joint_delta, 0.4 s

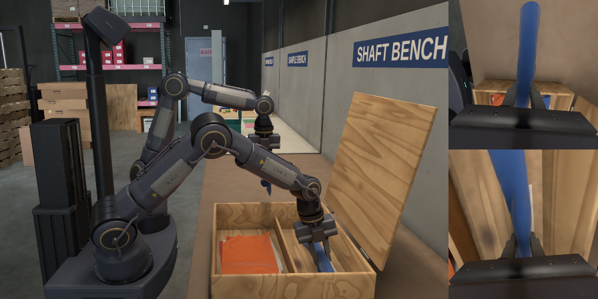R joints -17 51 -10 76 -21 44 -68, 624 -114 832, 26 0 -97, 97 2 26, 26. L joints -40 26 -39 83 -4 77 94, 482 193 1015, 1 0 -100, 100 0 1, 26. Torso joints 436. Base. Camera 361 -1028 1374, -2 97 -23, 100 1 -1

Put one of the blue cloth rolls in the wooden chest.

R505509502490501499497490 L499499500498499502501474 B500500500
